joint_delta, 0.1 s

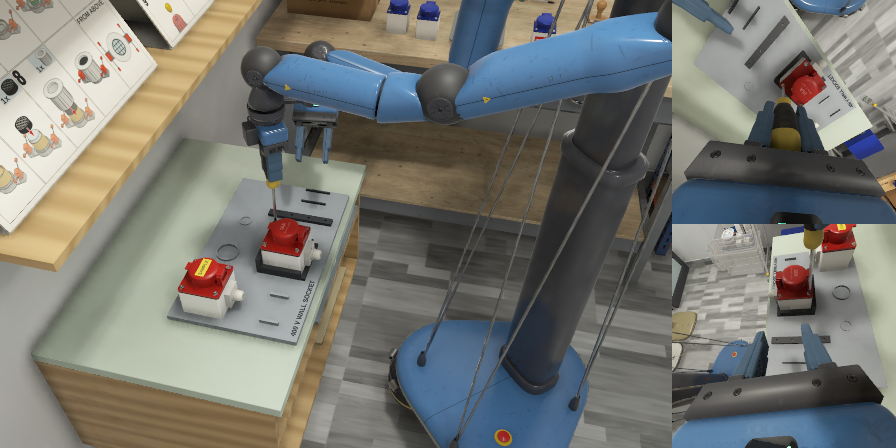R joints 46 -2 107 52 -108 93, 412 -314 163, 43 64 -64, 83 -55 0, 47. L joints -45 57 39 0 -95 40, 535 -239 228, 1 0 -100, 9 100 0, 30. Torso joints 845. Base. Camera 868 694 1025, -33 -64 -69, -89 46 -1

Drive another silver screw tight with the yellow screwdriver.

R500500499500500500500 L503504490505505227470 B500500500
